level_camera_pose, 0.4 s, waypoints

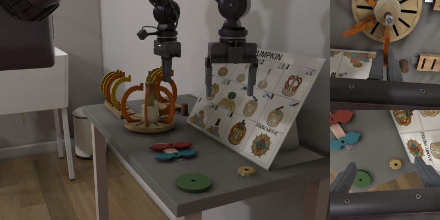R 162 204 885, -1 100 0, 100 1 7, 95. L 6 226 1171, 0 100 0, -41 0 91, 5. Base. Camera 1146, 0 28 96, 100 0 0
R541551471499600500600501507095 L501556543500600500459500591005 B500500500

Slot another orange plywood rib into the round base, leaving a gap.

L502557542500600500458500591000
